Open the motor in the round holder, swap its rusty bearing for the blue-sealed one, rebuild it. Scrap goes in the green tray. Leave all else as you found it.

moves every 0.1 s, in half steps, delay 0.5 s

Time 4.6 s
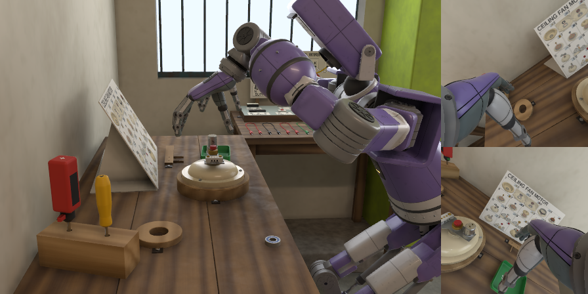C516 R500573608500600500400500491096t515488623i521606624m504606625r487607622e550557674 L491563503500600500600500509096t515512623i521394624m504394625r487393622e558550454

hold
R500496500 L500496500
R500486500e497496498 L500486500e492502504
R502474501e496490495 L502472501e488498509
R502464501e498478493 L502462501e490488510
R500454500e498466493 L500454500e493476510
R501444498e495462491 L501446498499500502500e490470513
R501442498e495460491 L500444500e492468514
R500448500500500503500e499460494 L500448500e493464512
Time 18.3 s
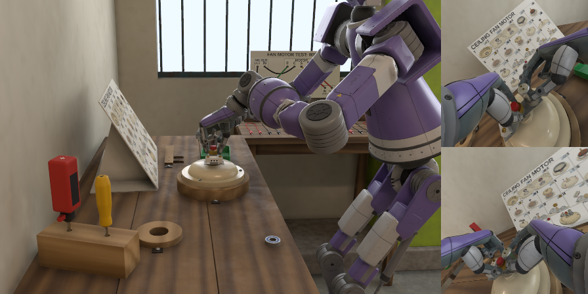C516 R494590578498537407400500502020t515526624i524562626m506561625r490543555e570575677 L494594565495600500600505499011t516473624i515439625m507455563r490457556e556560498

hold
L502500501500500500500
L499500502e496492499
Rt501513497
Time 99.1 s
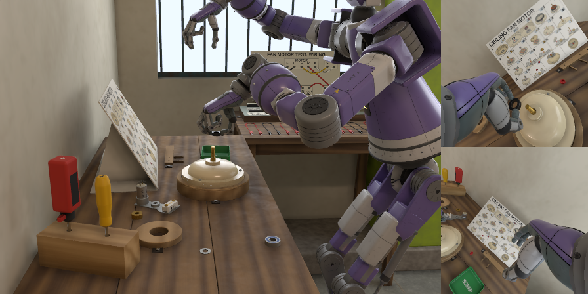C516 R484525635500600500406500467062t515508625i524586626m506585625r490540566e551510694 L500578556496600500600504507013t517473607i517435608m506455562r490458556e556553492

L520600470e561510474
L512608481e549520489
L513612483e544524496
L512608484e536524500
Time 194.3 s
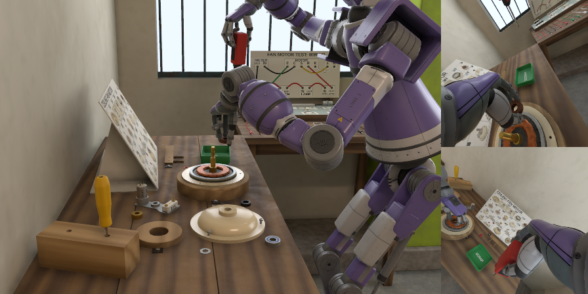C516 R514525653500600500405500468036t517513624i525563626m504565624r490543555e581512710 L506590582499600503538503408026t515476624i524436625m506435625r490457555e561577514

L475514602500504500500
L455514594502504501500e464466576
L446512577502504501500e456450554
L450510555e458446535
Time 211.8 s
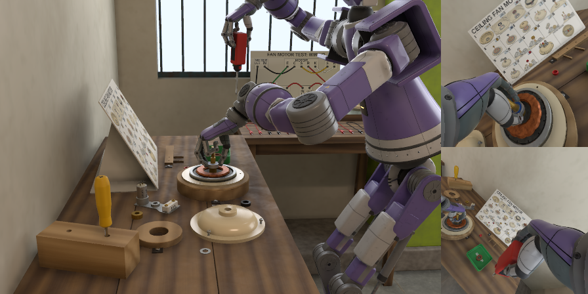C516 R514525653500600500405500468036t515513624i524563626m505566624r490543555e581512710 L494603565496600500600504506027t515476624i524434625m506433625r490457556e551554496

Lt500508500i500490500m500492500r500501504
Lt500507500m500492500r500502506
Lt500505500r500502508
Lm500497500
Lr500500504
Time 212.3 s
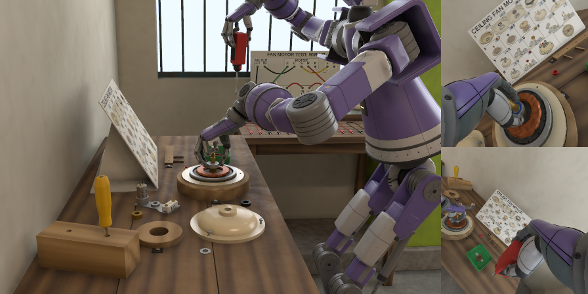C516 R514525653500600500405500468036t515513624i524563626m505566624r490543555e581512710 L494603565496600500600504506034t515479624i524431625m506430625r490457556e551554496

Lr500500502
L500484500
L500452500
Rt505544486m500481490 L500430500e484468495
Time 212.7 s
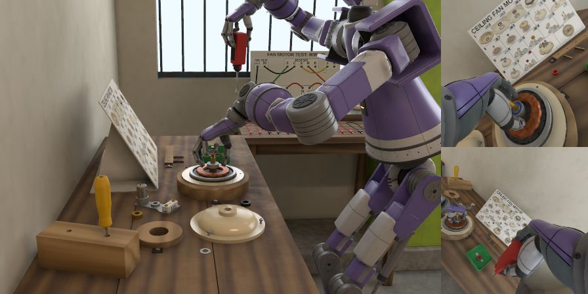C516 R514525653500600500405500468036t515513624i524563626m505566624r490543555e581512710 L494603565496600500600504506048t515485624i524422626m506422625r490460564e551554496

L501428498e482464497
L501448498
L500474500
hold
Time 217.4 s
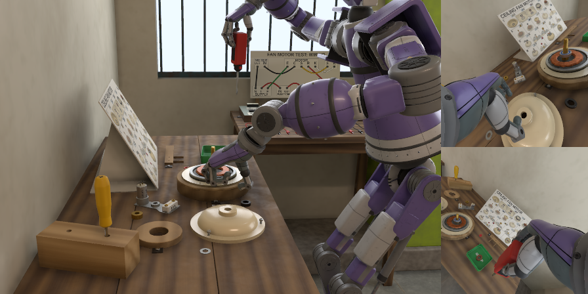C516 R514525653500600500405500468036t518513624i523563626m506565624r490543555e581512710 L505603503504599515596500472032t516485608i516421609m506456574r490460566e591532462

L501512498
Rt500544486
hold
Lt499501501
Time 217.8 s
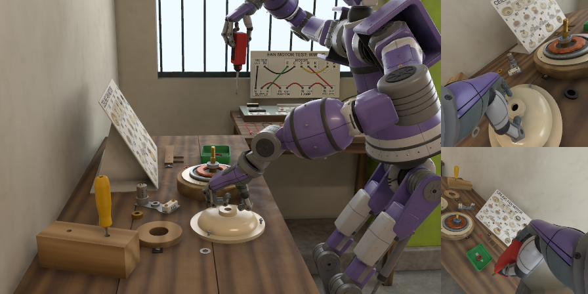C516 R514525653500600500405500468036t518513624i523563626m506565624r490543555e582512710 L505615504504599515596500473032t516485608i516421609m506456574r490460566e588536464

hold
hold
Lt500495499i501505499
hold
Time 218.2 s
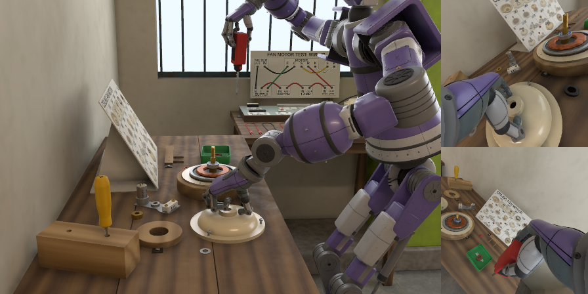C516 R514525653499600500405499468036t516513624i523563626m506566624r490543555e582512710 L505616504504599515596500473032t516485608i516421609m506456574r490460566e588536464

hold
Lt501495500i501504500
Li501505500
Li500503500
Lt500494498i501508497m500500499r500500499
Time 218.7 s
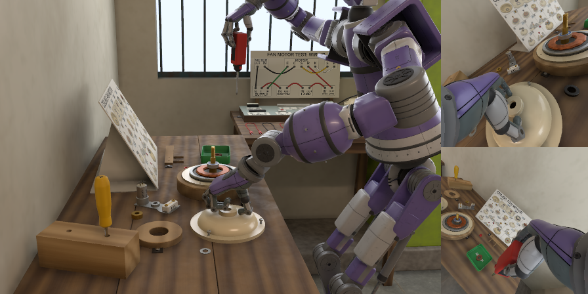C516 R514525653500600500405500468036t516513624i523563626m506566624r490543555e582512710 L505616504504599515596500473030t516484607i516423609m506456574r490460566e588536464

Lt501485495i502516492m500500497r500500497
Lt502477492i504522488
L500502500i504522489m500500497r500500497
Lt502476491i504524488m500500497r500500497
L500500500m500500497
L500496500m500500497r500500497
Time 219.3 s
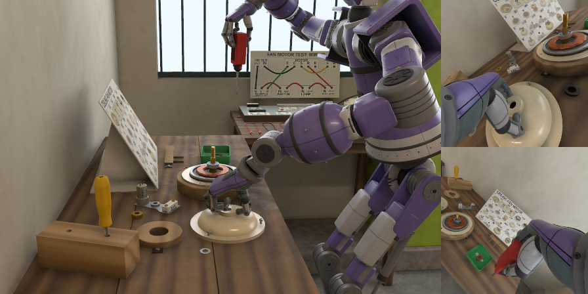C516 R514525653500600500405500468036t516513624i523563626m506566624r490543555e582512710 L505616504504599515596501473024t516480606i517427608m506456573r490460565e588536464

L500494500500500500500
L500488500m500500497r500499497
L500480500
L498472499
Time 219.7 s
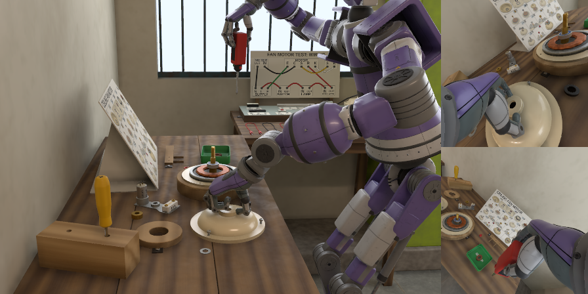C516 R514525653499600500405499468036t516513624i523563626m506566624r490543555e582512710 L505616504504599515596500472023t516479607i516427608m506456569r490459561e588536464

L498468499t502476489m500499497r500499498
L500470500
L500480500
hold
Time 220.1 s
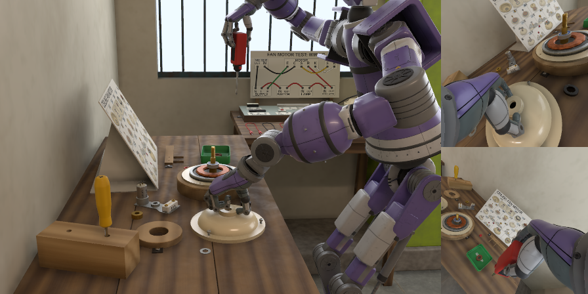C516 R513525653500600500405500468036t516513624i523563626m506566624r490543555e582512710 L505615504505599515596500472023t517479608i516427608m506456566r490459559e588535463

hold
hold
L499464512
L497432523500498500500
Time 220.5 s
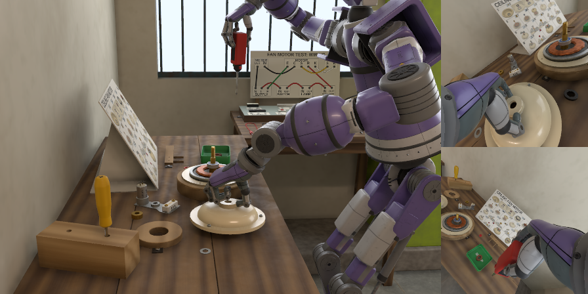C516 R513525653499600500405500468036t516513624i523563626m506566624r490543555e582512710 L505610504504599515596500472024t517479608i516427608m506455563r490458556e590533463

L493404532
L495398536500498500500
Rt503544486i498479491m499481490 L493394538500498500500
L493396545500496500500
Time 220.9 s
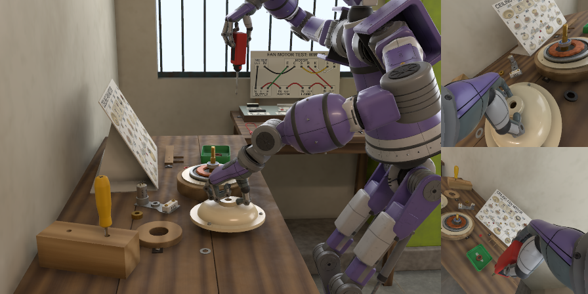C516 R513525653500600500405500468036t516513624i523563626m506566624r490543555e581512710 L505608504505599515596500472024t517479608i516427608m506455563r490458556e590533463

L491416564500496500500
Ri496481493m501482491 L487438586500494500500e446500514
L483466601500494500500
L483484608500492500500
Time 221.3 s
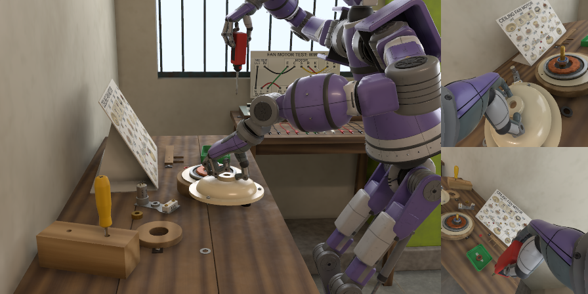C516 R514525653500600500405500468036t516513624i523563626m505566624r490543555e582512710 L504588511504599515597500474024t517479608i516427608m506455563r490458556e590528462

Ri497479491m499481490 L484496606500492500500
L483498611502492501500
L484504609502492501500e415526561
Rt503544486i496480492m501482491 L484512606500494500500e419524566
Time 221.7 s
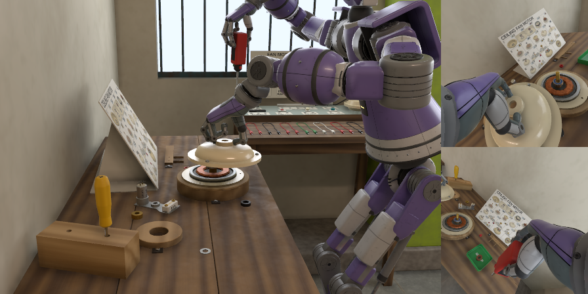C516 R514525653500600500405500468036t516513624i524563626m506566624r490543555e581512710 L501575528503599515598500478024t517479608i517427608m506455563r490458556e580529465

L486516593499494502500e430522565
L489518570e451522553
L495510539e475512529
L499502514500498500500t500476489r500499499
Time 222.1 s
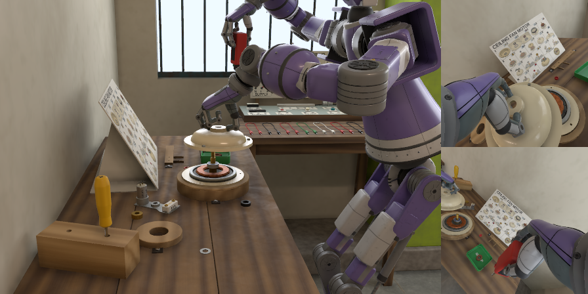C516 R513525653500600500405500468036t516513624i525563625m504565624r490543555e581512710 L497575550502599515599500484024t517479608i517427608m506455563r490458556e562535475

hold
hold
Rt504544486m498481490
hold
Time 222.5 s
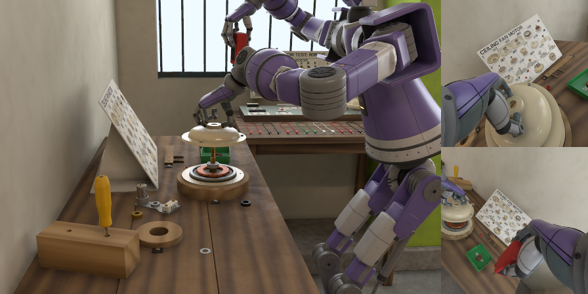C516 R513525653500600500405500468036t516513624i525563625m507566624r490543555e581512710 L495579565502599515599500487023t517479608i517427608m506455563r490458556e551539486

hold
L502520497504502501500
Rm501482491 L502542497507502500500
L502554497507500498500
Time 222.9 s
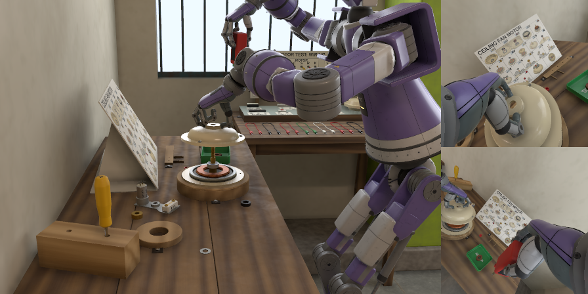C516 R513525653500600500405500468036t516513624i525563625m507566624r490543555e581513710 L495579565501599515599500488023t516479608i517427609m506455563r490457555e551539486

L500548497506500499500
L501542498
L501530498
L498516499
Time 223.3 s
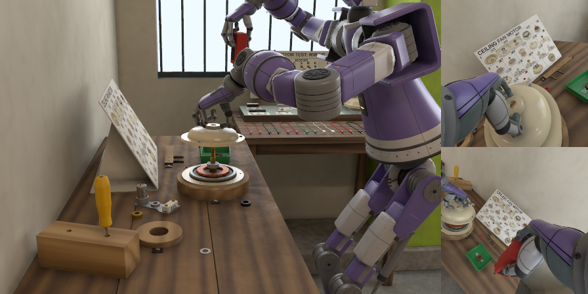C516 R514526653500600500405500468036t517513624i524563626m505565624r490543555e581513710 L495584565502598517599501487023t516479608i517427609m506455563r490457555e553542485

L498508499
hold
L504500498
L504500498
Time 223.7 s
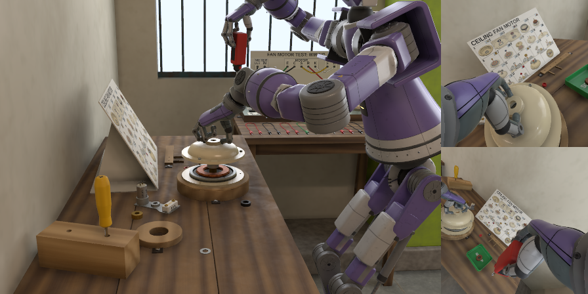C516 R513525653500600500405500468036t517513624i525563625m507565624r490543555e581513710 L495592565502598520599501487023t516479608i517427609m506455563r490457555e555546485

L503500500
L502500501
L500500503
L500500503
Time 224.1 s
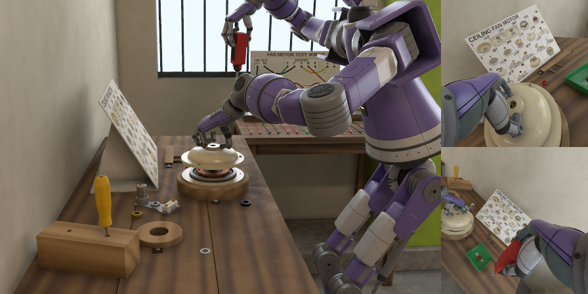C516 R513525653500600500405500468036t517513624i525563625m507565624r490543555e581513710 L495594565502598520599501487023t516479608i517427609m506455563r490457555e556547485

L499502502
L500510500e500498500
L501518498
L501524496
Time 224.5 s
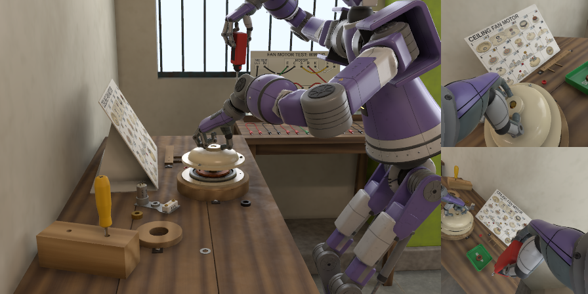C516 R513525653500600500405500468036t517513624i525563625m507565624r490543555e581513710 L495595565502598520599501487023t516479608i517427609m506455563r490457555e556547486

L501528498
L500524500
L500520500
Rt504544486m498481491 L501516498
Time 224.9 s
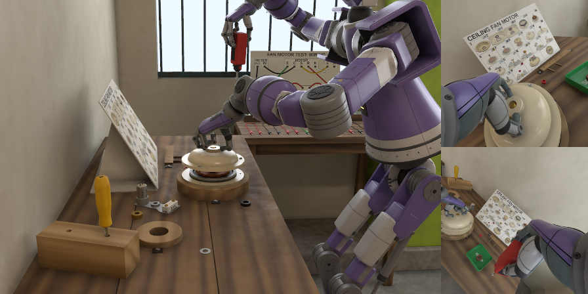C516 R513525653500600500405500468036t517513624i525563625m507565624r490543555e581512710 L495597565502598520599501487023t516479608i517427609m506455563r490457555e556548486

L501514498
L502508501
L501502498
L501500498
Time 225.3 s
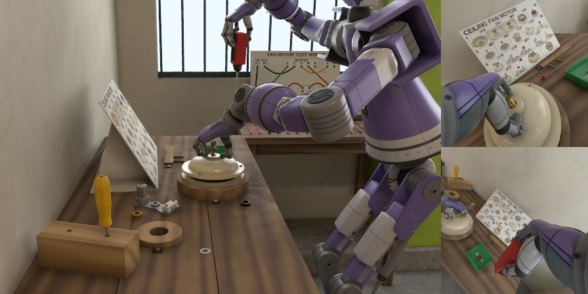C516 R513526653500600500405500468036t517513624i525563625m507565624r490543555e581512710 L495603565502598520599501487023t516479608i517427609m506455563r490457555e557551487

hold
hold
hold
L501500498500498500500
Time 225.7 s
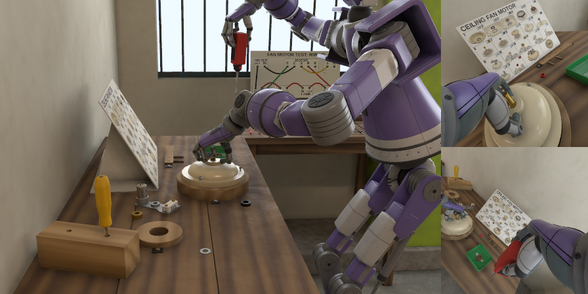C516 R514525653500600500405500468036t518513624i524563626m506565624r490543555e581512710 L495605565502598520599501487023t516479607i517427609m506455563r490457555e557552487

L500500497500494500500
L499500494500490500500
L502500494500490500500
L505500494500490500500
L507500498500492500500t504476489
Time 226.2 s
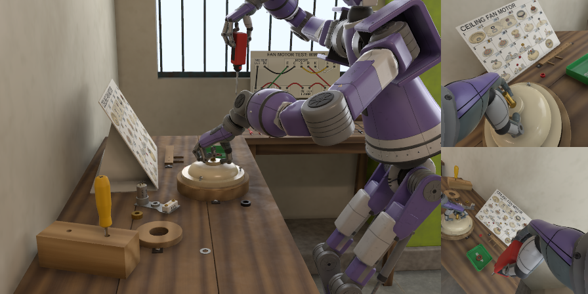C516 R514526653500600500405500468036t518513624i524563626m506565624r490543555e581512710 L495605565502598520599501487023t516479607i517427609m506455563r490457555e557552487

L507500500
L505500504
L502500507500500500500
L498500506501504498500
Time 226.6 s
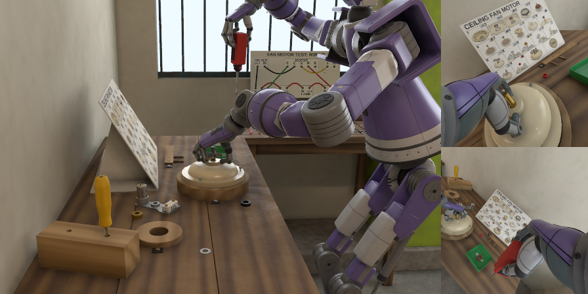C516 R513526653500600500405500468036t518513624i524563626m506565624r490543555e581512710 L495605565500598520600501494023t515479607i518426609m506455563r490457555e557553487

L495500504501508498500
L493500500500510500500
L494500495500510500500
L496500492500510500500e500486490
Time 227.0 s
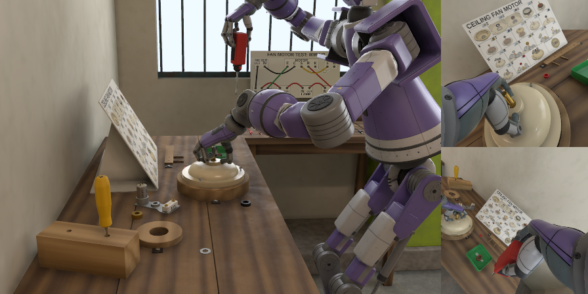C516 R513525653500600500405500468036t518513624i524563626m506565624r490543555e581512710 L495605565500598520600501495023t514479607i518426609m506455563r490457555e557553488

L499500492500512500500e501486488
L503500492500510500500
Rt502544486m499482491 L508498496500508500500
L508498499500506500500
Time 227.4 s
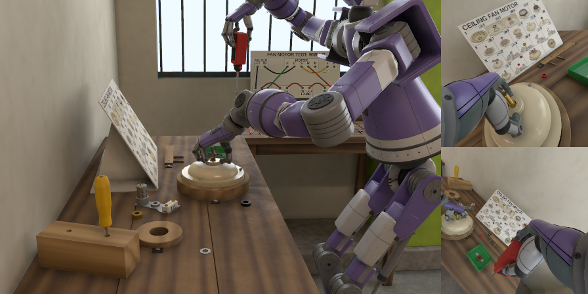C516 R514525653499600500405500468036t518513624i524563626m506565624r490543555e581512710 L495605565502598520599500487023t517479607i517427609m506455563r490457555e557552487

L506500505500504500500
L505500506
L503500510501500498500
L500500507501496498500
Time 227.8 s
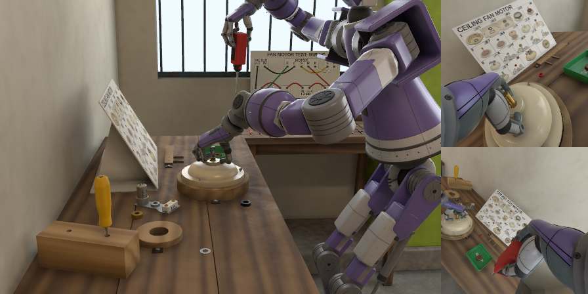C516 R513526653500600500405500468036t518513624i524563626m506565624r490543555e581513710 L495605565503598520598501481023t519479607i517427609m506455563r490457555e557550486

L498500503500494500500
L499500502500490500500
L501498498500490500500
hold
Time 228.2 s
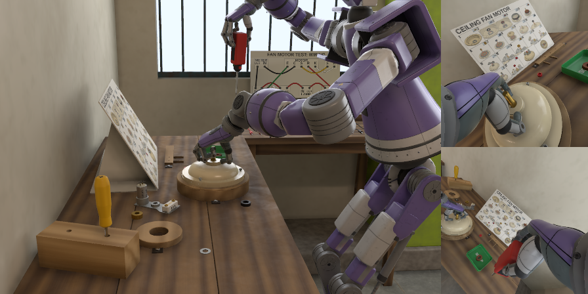C516 R513525653500600500405500468036t518513624i524563626m505565624r490543555e581512710 L495605565503598519598501480023t519479607i516427608m506455563r490457555e557550486

Rt501544486m500483492
L500500500500498500500
hold
hold
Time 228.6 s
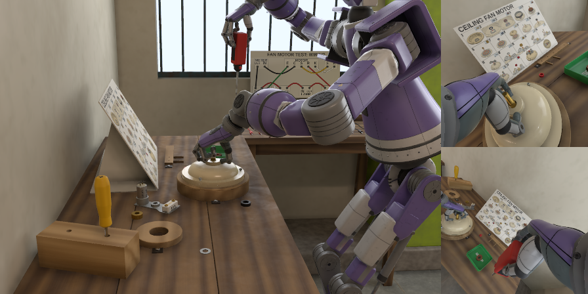C516 R514526653500600500405500468036t518513624i524563626m505565624r490543555e581513710 L495605565502598520599500486023t517479607i517427609m506455563r490457555e557552487

L500502500t501482493i502519492
Lt500493498i500507498
Lt500501500i500499500
hold
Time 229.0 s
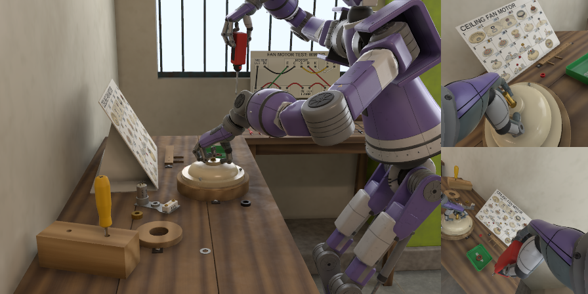C516 R514525653499600500405500468036t516513624i524563626m504565624r490543555e581512710 L495605565502598520599501487024t516479607i516427609m506455563r490457555e557552487

Lt500502500i500497500
Lt500503500i500497500
Lt498506501i500494501m500500502r500501502
Lt497510505i498490506m500501506r500501505
Lt497509505i498491506m500502507r500501505
Lt497508505i497493506m500501507r500501505
L501504498t498507504i498495503m500500506r500501505
L503488500t499506503i499497502r500501505
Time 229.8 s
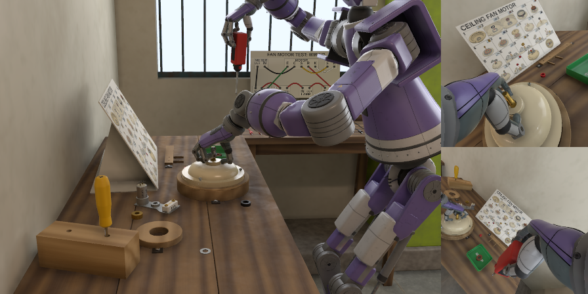C516 R514525653500600500405500468036t516513624i524563626m504565624r490543555e581512710 L495606565502598520599500487029t516483607i517423609m506455563r490457556e557552487

L503466500t500504502r500501504
L500438500t501500500i501502499e490468490
Rt501544486 L500426500t502496499i501504498e487460490
L500434500t501495499i501504498
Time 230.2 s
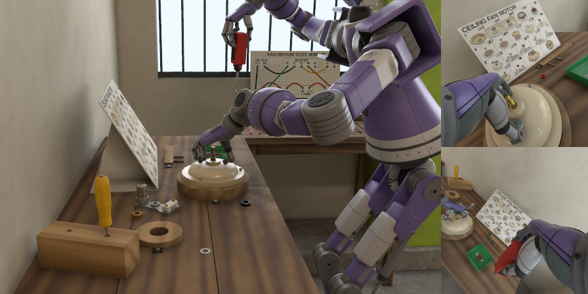C516 R514526653500600500405500468036t516513624i524563626m504565624r490543555e581512710 L495604565502598520599501487041t514491613i514414616m506457573r490459563e557551487

L500452500t501496499
L500472500t500498499
hold
hold
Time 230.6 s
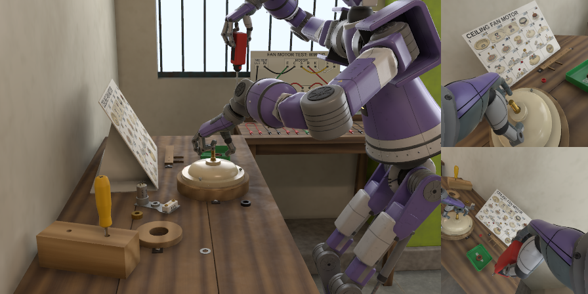C516 R514525653499600500405499468036t516513624i524563626m504566624r490543555e581512710 L495592565502598520599501487041t515492614i515416614m506456574r490460566e555546485

hold
L512472481497498500500t501495494i501505494
L527446462494494501500
L541442441490490503500i501504495
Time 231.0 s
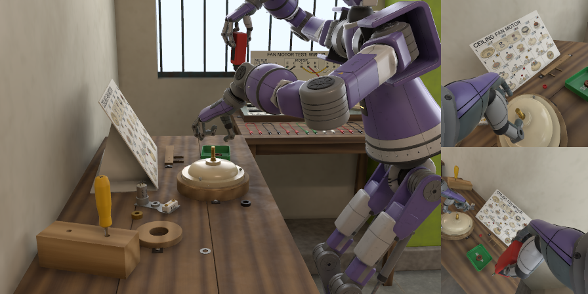C516 R514525653500600500405500468036t516513624i524563626m504566624r490543555e581512710 L495587565502598520599500487037t515489613i515417614m506456574r490460566e554543485

L555460426486486502500t500496498i500504498
L560484415483484502500t500498499i500502499e556472450
L562508414483482502500t500495499i500505499m500500498r500500498e562478452
L552546429486486502500t501499500i500501500m500500501r499500500e561496464
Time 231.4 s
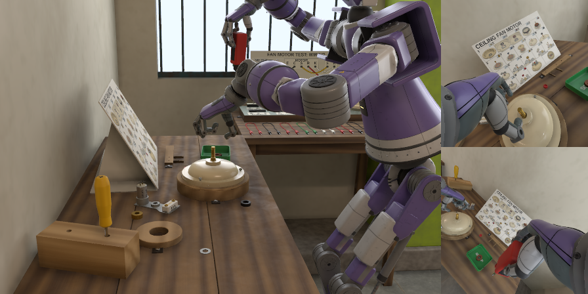C516 R513525653500600500405499468036t516513624i524563626m504566624r490543555e581512710 L499580560501599517599501490030t516484607i516422608m506456574r490460566e556540482

L540578445490490500500t501497500i501503500m500500499r500500499
L529598459493494500500t501501501i500499501m500500501r500500501
L520606470494496501500t500501500
L516596479494496501500m500500501
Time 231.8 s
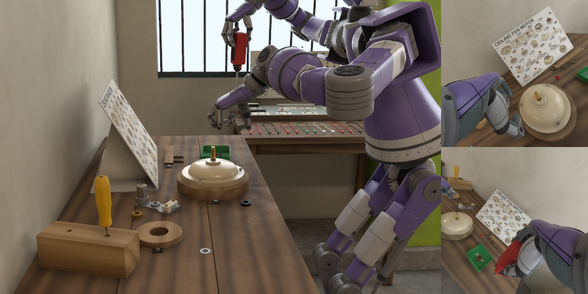C516 R514526653500600500405500468036t516513624i524563626m504566624r490543555e581513710 L509577545497600507600503500026t516481606i516425607m506456574r490460566e567535472

L512574484
L509544492
L502516497
hold
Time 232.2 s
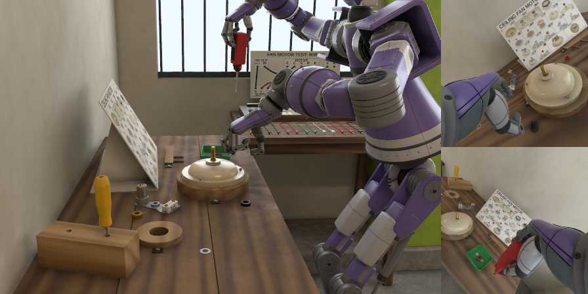C516 R514526653500600500405500468036t516513624i524563626m504566624r490543555e582512710 L516596535497600502600503505024t517480606i517426608m506456574r490460566e577540468

hold
hold
hold
L499526502
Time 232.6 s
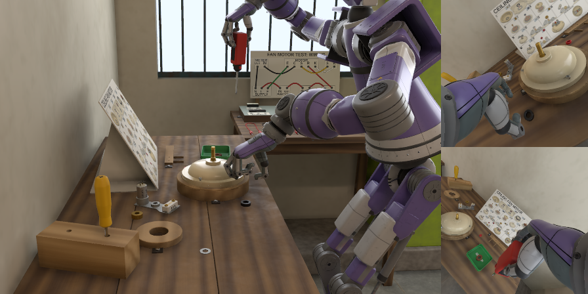C516 R514525653499600500405500468036t516513624i524563626m504566624r490543555e582512710 L517606533497600500600503507025t516481606i517426608m506456574r490460566e579543469

L498552503e493520510
L499570502e493526512
L498566499e496524512
L502554501
L502534501
L502522501
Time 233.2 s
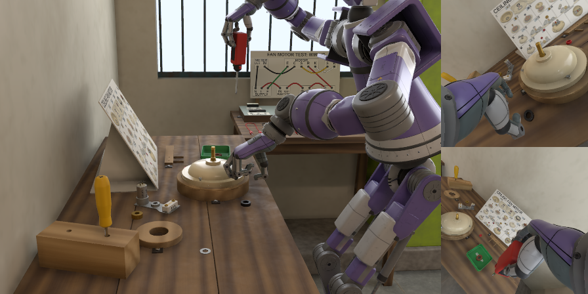C516 R514526653500600500405500468036t516513624i524563626m504566624r490543555e581512710 L517611533497600500600503506025t516481606i517426608m506456574r490460566e579546470

L501518498
L501512498
hold
hold
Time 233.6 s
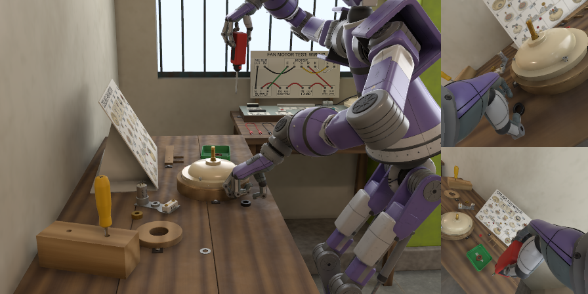C516 R514525653499600500405499468036t516513624i524563626m504566624r490543555e581512710 L517622534497600500600503506025t516481606i517426608m506456574r490460566e578550472

Lt501496501i501505500
hold
Li500505500
L498502499i500505500
